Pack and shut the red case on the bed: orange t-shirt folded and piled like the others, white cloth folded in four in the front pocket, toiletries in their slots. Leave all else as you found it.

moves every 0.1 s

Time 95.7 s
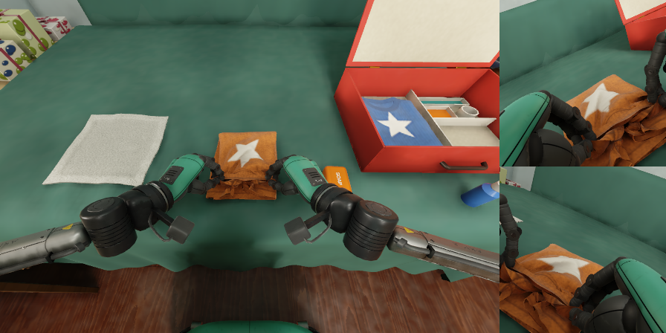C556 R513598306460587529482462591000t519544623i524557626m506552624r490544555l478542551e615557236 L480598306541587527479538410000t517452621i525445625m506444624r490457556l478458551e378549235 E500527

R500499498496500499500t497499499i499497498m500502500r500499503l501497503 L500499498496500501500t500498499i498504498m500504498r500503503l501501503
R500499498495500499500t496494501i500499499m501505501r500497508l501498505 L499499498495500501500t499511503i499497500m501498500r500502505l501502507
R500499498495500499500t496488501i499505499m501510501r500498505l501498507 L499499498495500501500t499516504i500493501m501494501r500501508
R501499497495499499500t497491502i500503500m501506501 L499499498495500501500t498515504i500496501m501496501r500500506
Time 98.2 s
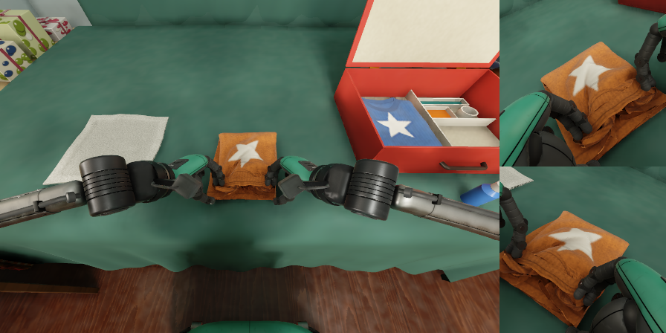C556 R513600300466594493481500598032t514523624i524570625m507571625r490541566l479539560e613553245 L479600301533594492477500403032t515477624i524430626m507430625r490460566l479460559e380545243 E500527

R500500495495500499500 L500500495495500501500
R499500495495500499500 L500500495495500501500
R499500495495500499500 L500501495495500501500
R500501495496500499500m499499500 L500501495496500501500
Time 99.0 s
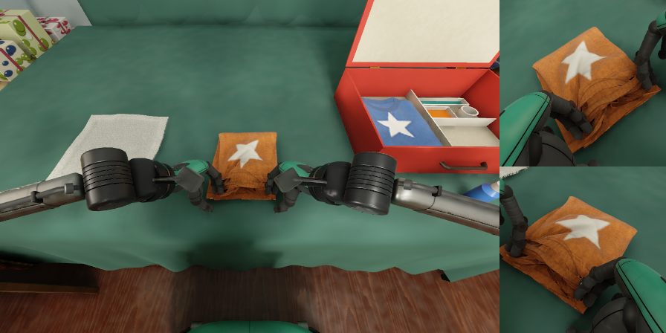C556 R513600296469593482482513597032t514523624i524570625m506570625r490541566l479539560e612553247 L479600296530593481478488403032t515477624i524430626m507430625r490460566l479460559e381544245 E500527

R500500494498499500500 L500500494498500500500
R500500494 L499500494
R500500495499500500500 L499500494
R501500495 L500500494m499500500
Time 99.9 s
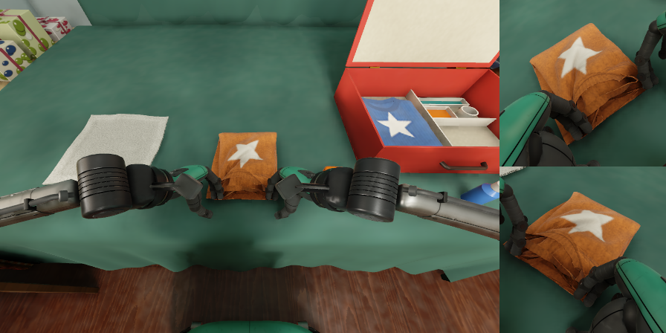C556 R513601292469593480481515597032t514523624i524570625m506570625r490541566l479539560e613553246 L479600293530593479478486404032t515477624i524430626m506430625r490460566l479460559e380544244 E500527

R500496500t501491500i500509500m501509500 L500496499499500501500t500508500i500491500m500492500
R501492500e501494502 L499493499t500508500m500492500
R502490500m500505500 L499491500m500494500
R503489500 L498490500
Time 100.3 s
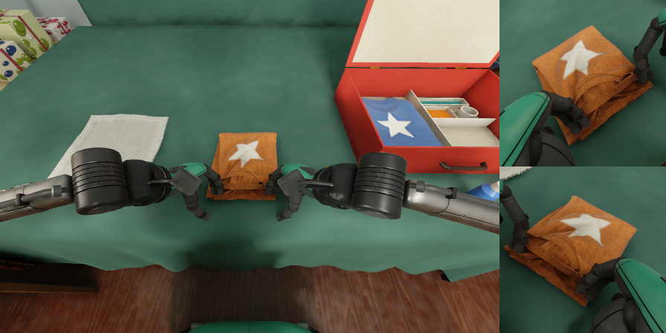C556 R514598292469593480481515597049t515515624i524579625m507579625r490541566l479539560e614551246 L478598293530593478478485404048t514485624i524421626m506421625r490460566l479460559e380543244 E500527

R503489500 L497489500
R504488501 L496488500
R506487502500498499500 L495487501
R508486505501497498500 L495487504501501501500
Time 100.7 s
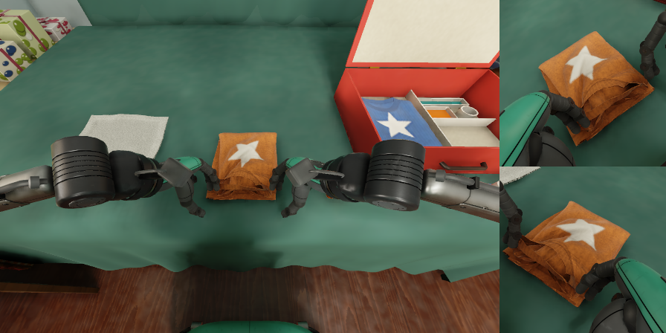C556 R516593293470593480480515597050t515514624i524579625m507579625r490541566l479539560e615549246 L476593293530593479478485404049t514485624i524421626m506420625r490460566l479460559e379541243 E500527

R509485510502494497500 L493488509502502502500
R511486514503492497500 L491488513503502503500
R513486518505489496500 L489488516504502505500
R514486521506488496500 L489488519505503505500
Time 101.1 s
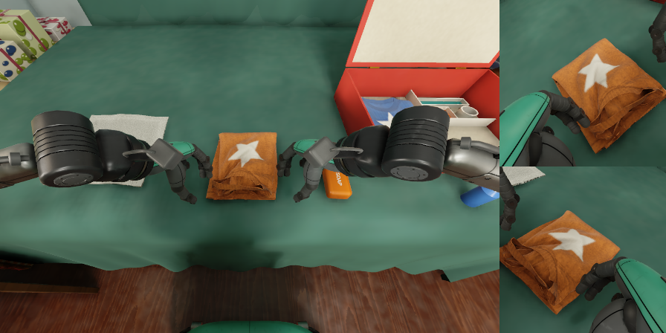C556 R521587299477596481468511594050t515514624i524579625m507579625r490541566l479539560e616545246 L472588300524596482475488404049t515485624i524421626m506420625r490460566l479460559e379539243 E500527

R515486524506486495500 L488488522506503506500
R516487526507485495500 L487489523506503506500
R516488526508484495500 L487490524507503506500
R516489526508485496500 L487491524507503506500e501494504
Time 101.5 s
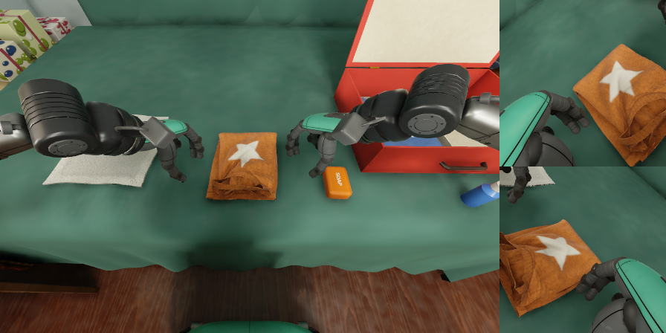C556 R528582310488598487449505586050t515514624i524579625m507579625r490541566l479539560e616542247 L467584310515598490472495404049t515485624i524421626m506420625r490460566l479460559e379538245 E500527

R515489524508486497500 L488492522506503505500
R514491521507488497500 L490493519506503505500
R509495513504492498500 L494497511
R503498505502497499500 L498498504
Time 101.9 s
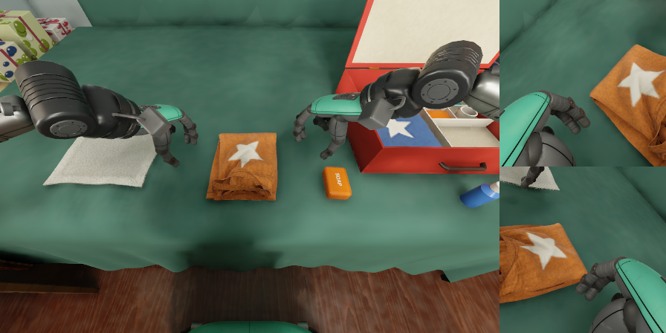C556 R533579318492599493437500578050t515514624i524579625m507579625r490541566l479539560e616541248 L463582317509600496469499405049t515485624i524421626m506420625r490460566l479460559e380536247 E500527

hold
hold
L500500500
hold
B499498503
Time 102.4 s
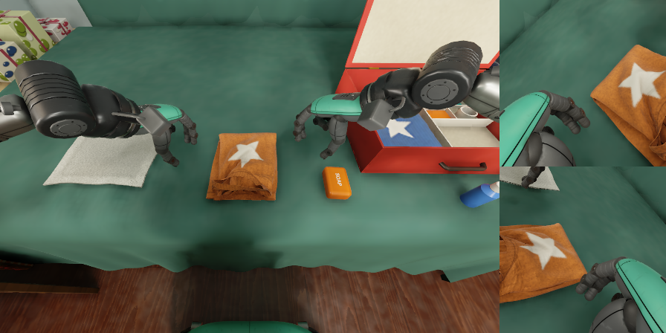C556 R533579318492600494437500578050t515514624i524579625m507579625r490541566l479539560e616541248 L463582317509600496469499405049t515485624i524421626m506420625r490460566l479460559e380536247 E500527

B498491514
B496481529
B493471544
B491463555
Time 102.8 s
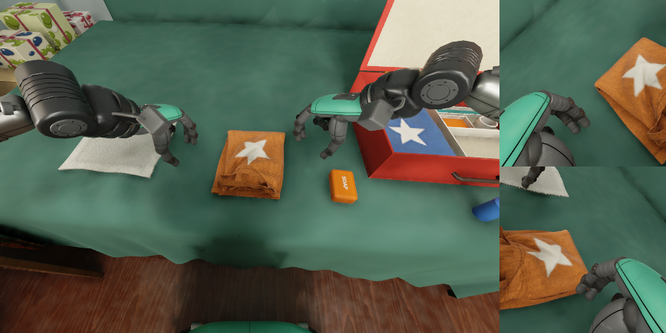C556 R533579318493600494437500578050t515514624i524579625m507579625r490541566l479539560e616541246 L463582317509600496469499405049t515485624i524421626m506420625r490460566l479460559e379536249 E500527

B491457565
B491452572
B490450575
B490451574
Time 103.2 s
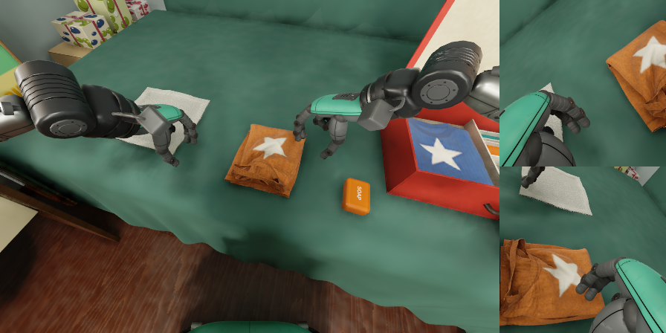C556 R533579318492600494437500578050t515514624i524579625m507579625r490541566l479539560e615541245 L463582317509600496469499405049t515485624i524421626m506420625r490460566l479460559e379536251 E500527

B491454570
B492459563
B493466553
B494475540
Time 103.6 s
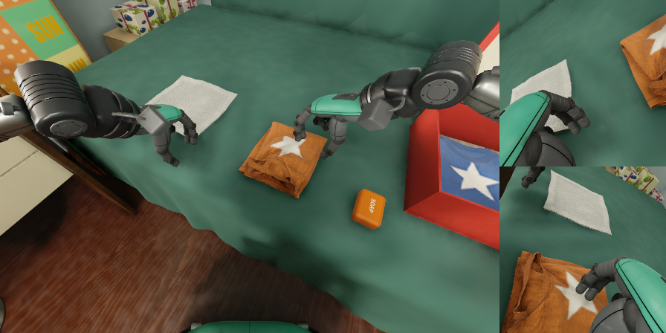C556 R533579318492600494437500578050t515514624i524579625m507579625r490541566l479539560e616541248 L463582317509600496469499405049t515485624i524421626m506420625r490460566l479460559e379536247 E500527

B496484525
hold
hold
hold
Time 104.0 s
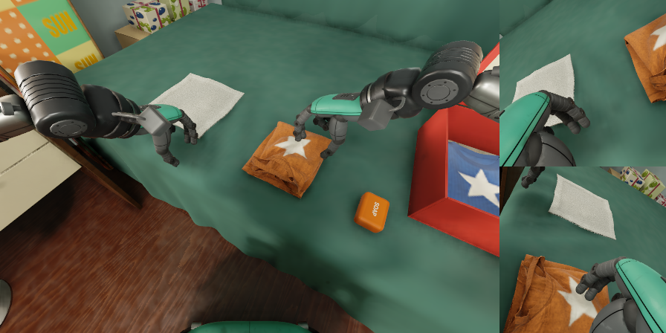C556 R533579318493600494437500578050t515514624i524579625m507579625r490541566l479539560e616541248 L463582317509600496469499405049t515485624i524421626m506420625r490460566l479460559e380536246 E500527

hold
hold
R501500504501497500500 L504499497500499501500
R501500508501494499500 L508500495501498501500
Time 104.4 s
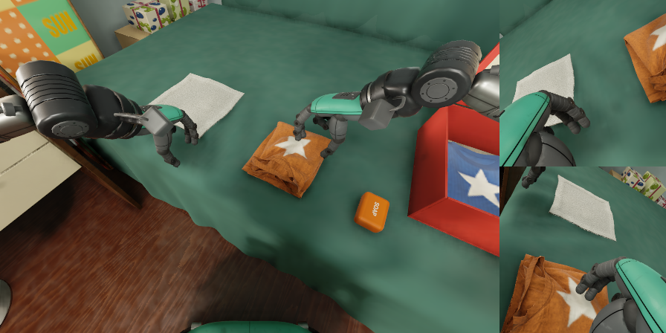C556 R533579319493600494435500576050t515514624i524579625m507579625r490541566l479539560e616541248 L464582316509600497470499405049t515485624i524421626m506420625r490460566l479460559e380537247 E500527

R500499511501492499500 L510500494501498502500
R500499511501492499500 L511500493500498502500
R500499511502491499500 L512500492500497502500
R500500511502490498500 L513500492501497502500
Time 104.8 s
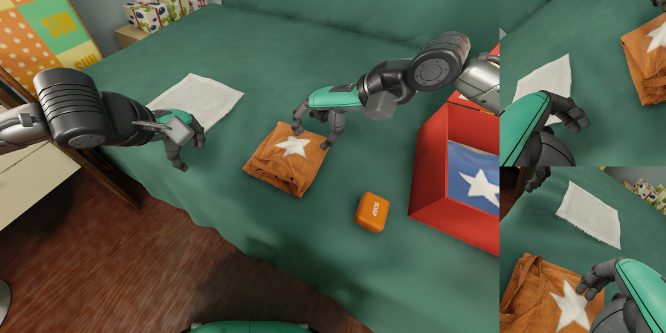C556 R533579323495600495427500568050t515514624i524579625m507579625r490541566l479539560e614542252 L468582314506600497473499404049t515485624i524421626m506420625r490460566l479460559e382538250 E500527

R499500511502490498500 L514500492501497502500
R499500511502490499500 L514500492500497502500
R498499511502489499500 L514500491500497502500
R497499510502488499500 L515500491501497502500
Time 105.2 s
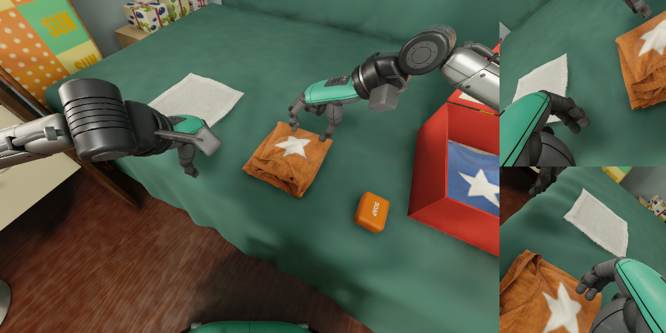C556 R533579329498600497416500554050t515514624i524579625m507579625r490541566l479539560e610543256 L474582310503600499478499403049t515485624i524421626m506420625r490460566l479460559e386540255 E500527

R496499509502487499500 L516500491501497502500
R496499509501487499500 L517500490500496502500
R495499509501487499500 L517500490500496502500
R494500508501487500500 L517501490501496501500
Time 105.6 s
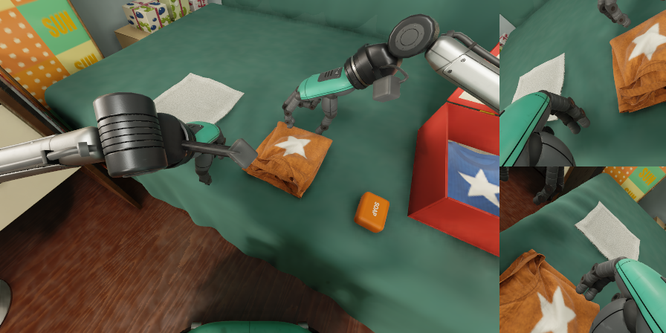C556 R531579333500600499407500537050t515514624i524579625m507579625r490541566l479539560e605544261 L481582306501600500483500401049t515485624i524421626m506420625r490460566l479460559e392543262 E500527

R493500507501486500500 L518501490501497501500e516503515
R492500506501486500500 L519501489500497501500e518502516
R491500505501485500500 L519500489500496500500
R490501504500484500500 L520502489500496500500
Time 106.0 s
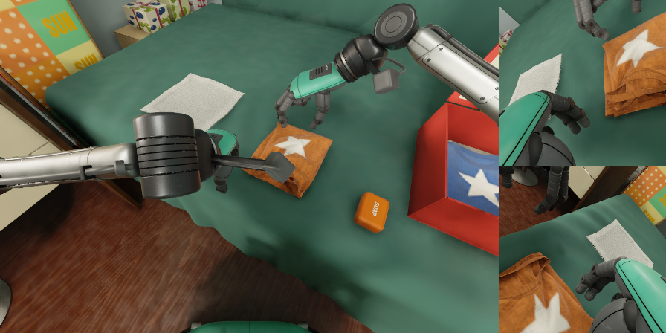C556 R527580335499600500401499516050t515514624i524579625m507579625r490541566l479539560e599545266 L489583301500600500489500401049t515485624i524421626m506420625r490460566l479460559e400544268 E500527

R487501503500483499500 L523503490501496500500
R485502502500483499500 L525503490502496500500
R483504501500482499500e478497516 L527504490503495500500
R481505499501481499500e477496515 L528504492503495500500
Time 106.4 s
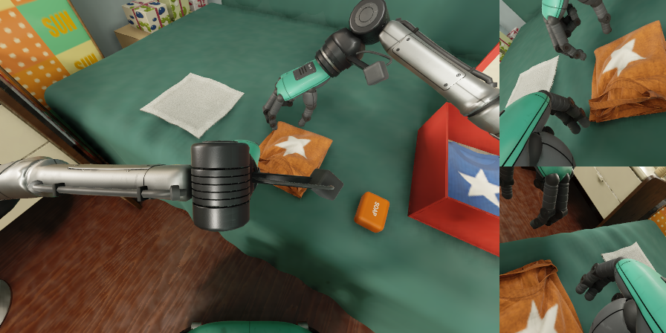C556 R521581336501600500400501490050t515514624i524579625m507579625r490541566l479539560e591545273 L500585297500600503495503400049t515485624i524421626m506420625r490460566l479460559e412548274 E500527

R480506498501481498500 L528505493503495500500
R480506497501482498500 L527505495503496500500
R482507495500483498500 L526506496503496500500e531504509
R483508494500485499500 L525506497503497500500
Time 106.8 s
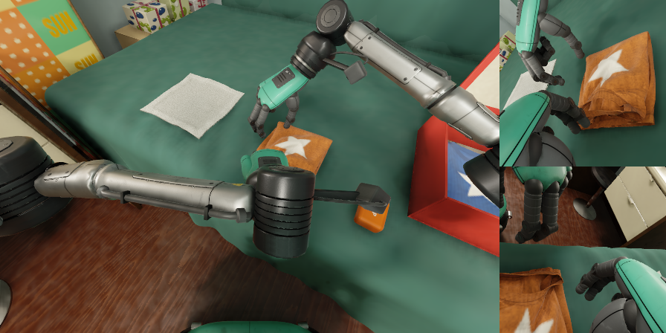C556 R514584335503600501405503468050t515514624i524579625m507579625r490541566l479539560e580544278 L510587296499600507501507400049t515485624i524421626m506420625r490460566l479460559e426551279 E500527

R486508493501487499500 L522505499503498500500
R488507492501488499500 L518505501502498499500
R491506491501490499500 L515505503
R493507490500492499500 L512506504501500500500
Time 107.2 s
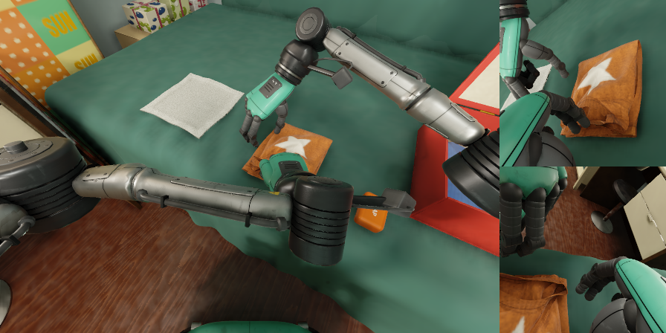C556 R509587332504600502413505452050t515514624i524579625m507579625r490541566l479539560e575545280 L518589296500600510504510401049t515485624i524421626m506420625r490460566l479460559e435552280 E500527

R494507490500494499500 L511505506
R494507490500494500500 L511505506501500500500
R495507490501495500500 L510505507
R495507490501495500500 L510505507
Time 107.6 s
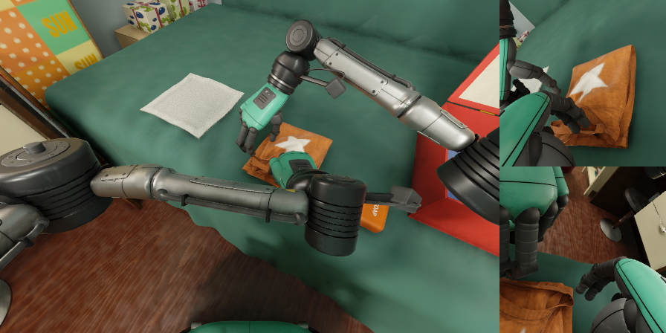C556 R506590327505600504418506443050t515514624i524579625m507579625r490541566l479539560e574547279 L523592299499599511504511401049t515485624i524421626m506420625r490460566l479460559e439553280 E500527

R495507491500496499500 L509505508501500500500
R495507491500497499500 L509504508e507497501
R496507491500497500500 L507504508e505497502
R497506491500498500500 L507504508
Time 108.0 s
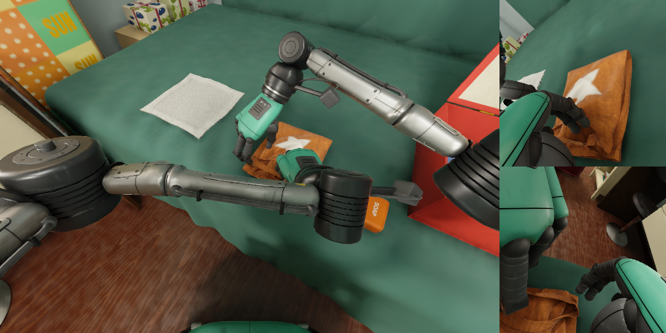C556 R504594324505600504421506439050t515514624i524579625m507579625r490541566l479539560e574548279 L527594303499599512504512401049t515485624i524421626m506420625r490460566l479460559e442552280 E500527

R497506491500499500500 L506504508
R497504493500499500500 L505503508
R498503495 L503501505
hold
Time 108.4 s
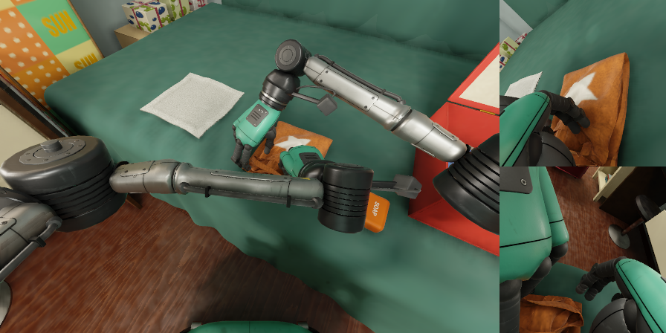C556 R503595321505600504422507438050t515514624i524579625m507579625r490541566l479539560e575550278 L528595305499599512504512401049t515485624i524421626m506420625r490460566l479460559e444552280 E500527

hold
hold
R500502500 L500503500
R500506501 L501507500
R500509501e500500500 L501509501
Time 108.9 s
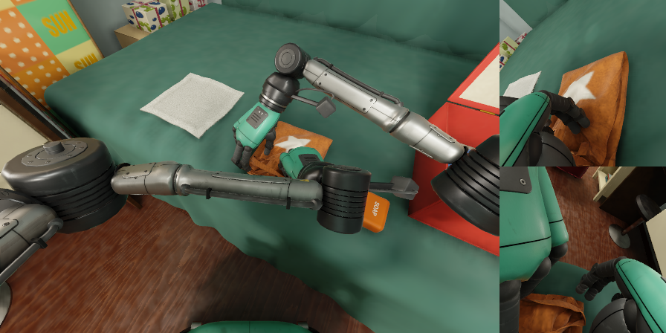C556 R503597321505600504421506438050t515514624i524579625m507579625r490541566l479539560e575550278 L529597306499599512504512401049t515485624i524421626m506420625r490460566l479460559e444553280 E500527

R501509501 L501510501
R501508501 L500509500
R500507501 L500508500
R500504500 L500504500
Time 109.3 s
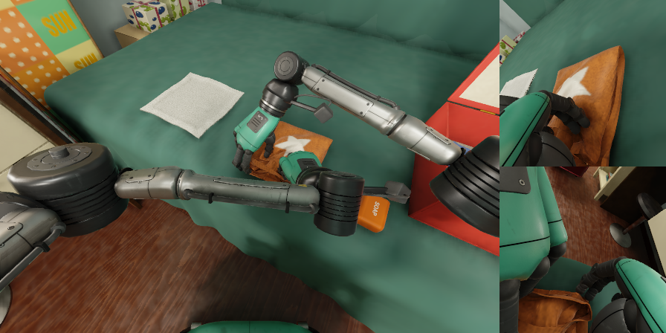C556 R504600322505600504421506438050t515514624i524579625m507579625r490541566l479539560e574551278 L529601306499599512504512401049t515485624i524421626m506420625r490460566l479460559e444555279 E500527

hold
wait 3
R500500500 L500500500
R500501500 L500501500
R500502500 L500502500
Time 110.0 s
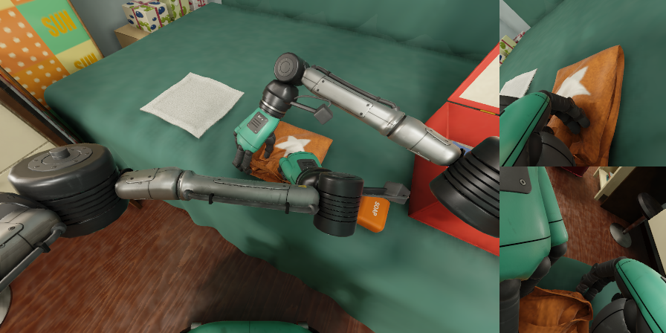C556 R504601322505600504421507438050t515514624i524579625m507579625r490541566l479539560e574551278 L529601306499599512504512401049t515485624i524421626m506420625r490460566l479460559e444555279 E500527

R500503500 L500503500
R500503500 L500503500
R500503500 L500503500
R500503500 L500503500
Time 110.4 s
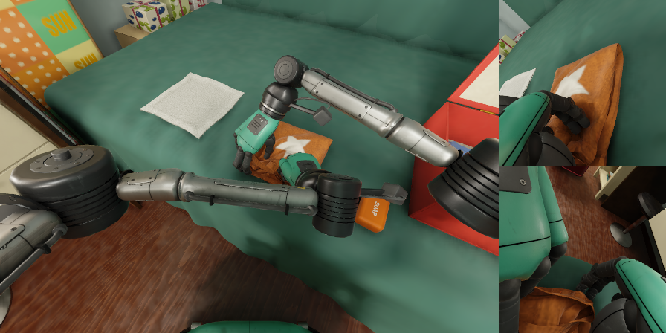C556 R504602322505600504421506438050t515514624i524579625m507579625r490541566l479539560e574552278 L529602306499599512504512401049t515485624i524421626m506420625r490460566l479460559e444555279 E500527

R500503500 L500504500
R500503500t499500500 L500504500
R501503500 L500504500
Rt499501500
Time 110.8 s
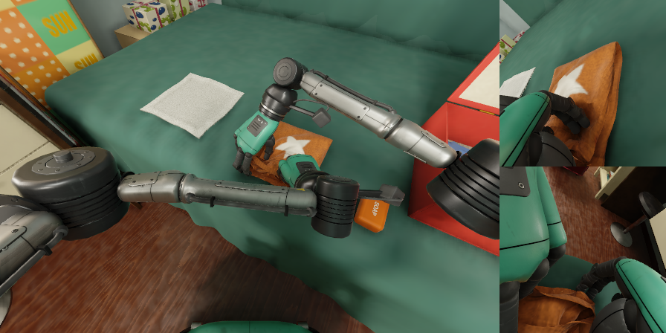C556 R504603322505600504421507438050t515514624i524579625m507579625r490541566l479539560e574552278 L529603306499599512504512401049t515485624i524421626m506420625r490460566l479460559e444556279 E500527

hold
R500503500500500500500 Lt501501500m500501500
Rm500501500 L499503500
hold
Lm500501501
hold
Lt501501501
Li500499500
L500503500
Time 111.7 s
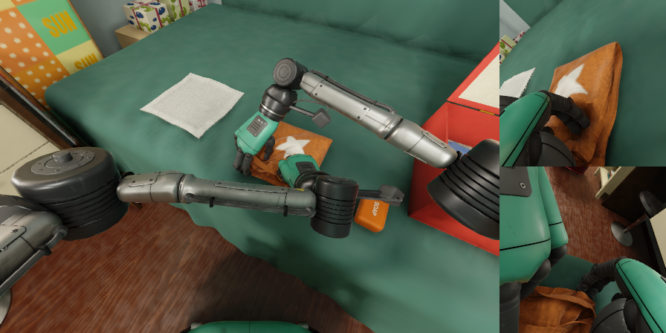C556 R504603322506600505421507439050t515514624i524579625m506579625r490541566l479539560e574552278 L529603306499599512504512401049t515485625i524421625m506421626r490460566l479460559e444556279 E500527

Rm499501500 Lt501502500
Rt500502501
hold
Ri500500501m500501501
hold
Rt500503499i500498500m501498500 Lt501499500i500502500m500502500
R501504500t500507499i500497499m500497499 L500503501t501495500m500503500
R501503501t501514498i500494499m500494499r500500498l500500498 Lt501489499i499505500m500506499r500500497l500500498
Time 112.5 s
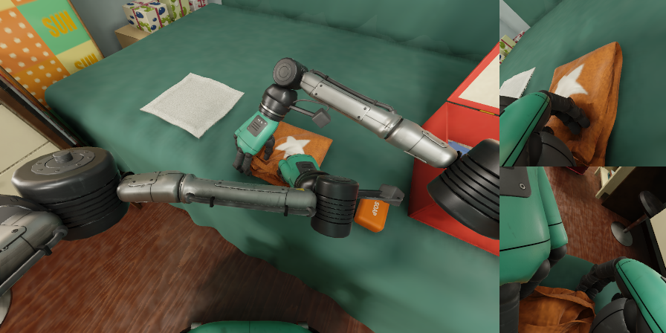C556 R504603322506600505421507438048t515515625i524578625m506579625r490541566l479539560e574552278 L529603307499599512503512401048t515485624i524422625m506421625r490460566l479460559e444556279 E500527

R502503501t501523496i499490499m500490498r500500497l501500497 L500503501t501479496i499510498m500510497
Rt502531492i499486498m500486497 L500503501t502473493i499515497m500515496r500500497l501500497
R501503500i499487498m500488497r500500497l501501497 L499503501t501481494r500500497
Rt501514496r500500497 Lt501492498i500509499m500508499r500500497l501499498
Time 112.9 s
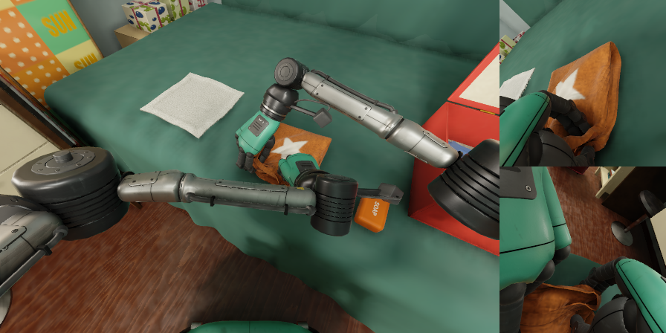C556 R504603322506600505421507439010t516540620i523565624m506565622r490541562l479539556e574552277 L529604307499599512504512401010t517459619i523433624m506435622r490460562l479460556e444556279 E500527

R500502500t500501501i500496500m500498501l500500498 L500503501t499502502m500503501r500500497l500500498
R501502500t500497502i500498500r500500498l500500498 Lt499505503i500504501m500501502r500500497l500500498
R501503501t500495502i500500501m500501501r499500500l501500500 L500503500t499506503l500500498
R502503502t499491504i501502501m500502502r499500503l500500503 L499504500i500502500r500500498
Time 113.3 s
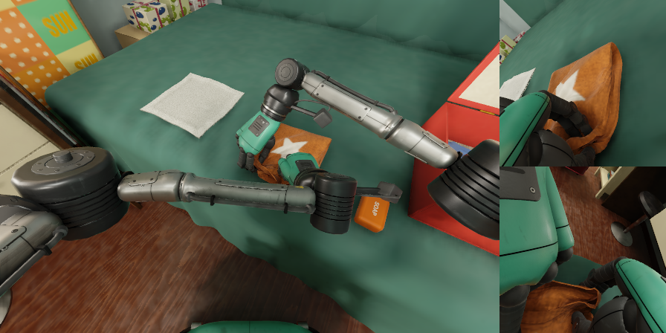C556 R505603323505600504422507438008t516540620i523564624m506563623r490540560l479540554e574552278 L529604308499599513504513401011t516463622i523435625m506437623r490460559l479460553e444556279 E500527

Rt499487504i501503501m500504502r500500504 L499504501t500505501i500501500m500499501r500500501l500500501
R502504501t499490504i501501501m500501502r500500505l500499504 Lt499507502i500500501m500498502r500500508l500501507
R503504501t500497501i500499500m500500501 L500504502499500500500m500497502r500500506l500501504
R503504502t500502500i499496499m500497499r500500499l500500499 Lt500502502m500499502r499500505l500500504
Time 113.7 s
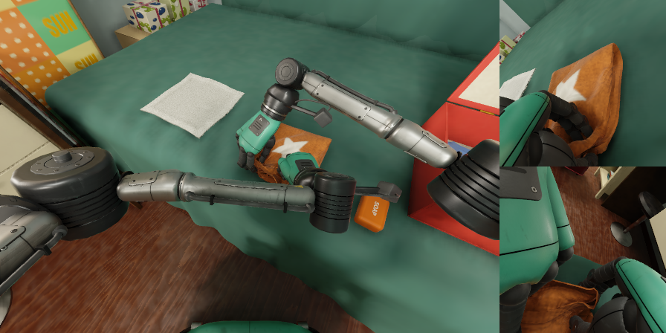C556 R505603323505600504422507438014t515536623i524565625m506565625r490540565l479539559e574552278 L529604308500599513504513401018t515470624i523436625m506437624r491460564l479461558e444556279 E500527

R503504502t501508498i499493498m500494498r500500497l501500497 L499504502t500497500i500501500m500499501
R503504502t501510497i499492498m500493497 L499504502t501487497i500505499m500503499r500499499l501500500
Rt502518493i499489497m500490496r500500497l501501497 Lt502479493i499510497m500508497r500500497l501500497
R502503501t503521491i498488496m499489495r500500497 L499504502t503476490i499512496m499510496r500500497
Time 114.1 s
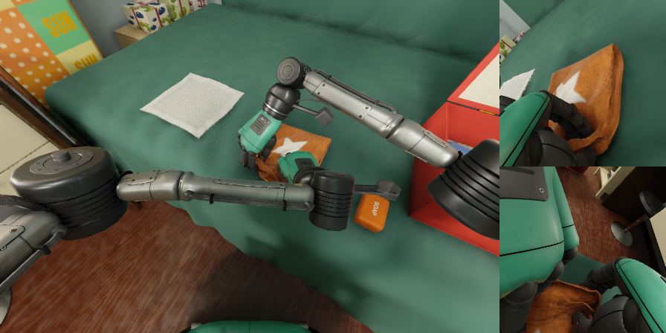C556 R505603324505600504421507438004t515541621i523561624m506560623r490540562l479539556e574552278 L529603309500599513504513401006t516460622i523439625m506441623r490460564l479461558e443556279 E500527

R502503501t503522490i498487495m499489495l500500498 Lt503478490i498513496m499511496r500500497
Rt504523489i498486495m499489495r500501497l500500498 L500503501t503478489i498514495m499511495r500500497l500500498
R502503501t504523488i498485494m500488495l500501498 L500504501t503476488i498515495m500512495l500500498
Rt504524488r500501498 L499504501t503475487m500513494r500500497l500499498
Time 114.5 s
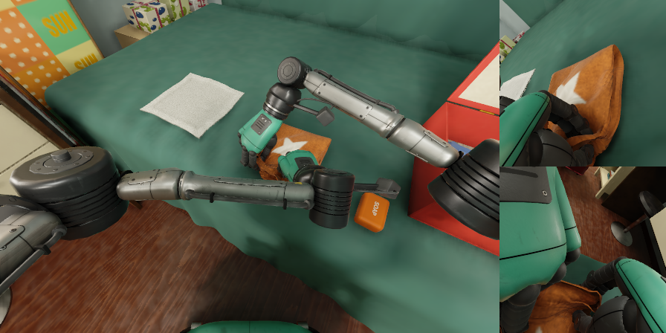C556 R506603324505600504422507438002t515543621i523560625m506559623r490541558l479540553e574552278 L529603309500599512504512401002t516458622i523440624m506442623r490460561l479461555e443556279 E500527

R502503502i498484494m499487494r500501498l500501499 L499504501i498515494l501499498
R502504502l500501499 L499504502t503474487i498516494m499513494r500499497l500499498
Rt504524487i497483494m499486494r499501499l500501499 Ll500499498
Rr499501499 L499503501m498514494
